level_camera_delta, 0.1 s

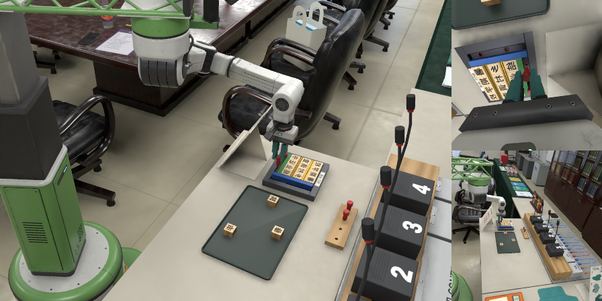R 207 956 1231, 0 100 0, -91 0 43, 18. Base. Camera 1042, 2 61 80, 100 -3 0

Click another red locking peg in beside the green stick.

R500509499500500500482
